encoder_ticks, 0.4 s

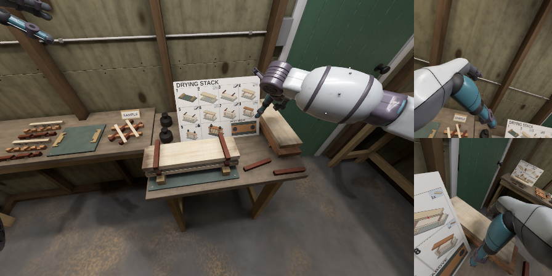R joints 93 57 -77 107 43 -100 120, 751 -372 1018, 20 7 -98, 33 -94 0, 85, tips 21 -14 152, 21 129 153, 9 54 93. L joints 61 41 11 115 62 -80 56, 714 356 1381, 44 -73 -52, -90 -36 -26, 119, tips 21 14 152, 30 -130 154, 6 -130 154. Torso joints 497. Base. Camera 184 -9 1465, 68 -7 -72, -11 -99 0
3111,2698,1171,3267,2532,916,3416,85,21,-14,152,21,129,153,9,54,93,2743,2515,2171,3355,2755,1141,2690,119,21,14,152,30,-130,154,6,-130,154,497,0,0,2048

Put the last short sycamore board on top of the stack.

3082,2676,1177,3150,2490,926,3534,85,22,-14,152,22,129,154,9,54,93,2745,2516,2172,3355,2756,1140,2690,119,21,13,152,30,-130,154,6,-130,154,497,0,0,2048
